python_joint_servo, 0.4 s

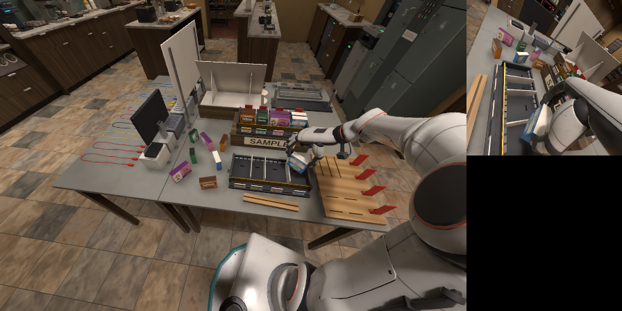R joints 5 6 114 26 66 -117, 540 93 153, 1 0 -100, 35 94 1, 76, tips 21 16 177, 33 113 178, 9 113 178, -14 61 79, -31 59 72. Torso joints 447. Base. Camera 11 188 712, 58 26 -77, 41 -91 0
arm.servo_j([0.090, 0.110, 1.993, 0.455, 1.160, -2.044])
arm.gripper.move(0.076)
arm.move_thumb(0.021, 0.016, 0.177)
arm.move_index(0.033, 0.113, 0.178)
arm.move_middle(0.009, 0.113, 0.178)
arm.move_ring(-0.014, 0.061, 0.079)
arm.move_little(-0.031, 0.059, 0.072)
torso.move(0.447)
base.move(0.000, 0.000, 0.000)

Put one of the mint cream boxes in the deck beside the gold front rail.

arm.servo_j([0.124, 0.255, 1.812, 0.161, 1.596, -2.553])
arm.gripper.move(0.061)
arm.move_thumb(0.022, 0.037, 0.175)
arm.move_index(0.033, 0.103, 0.177)
arm.move_middle(0.009, 0.102, 0.176)
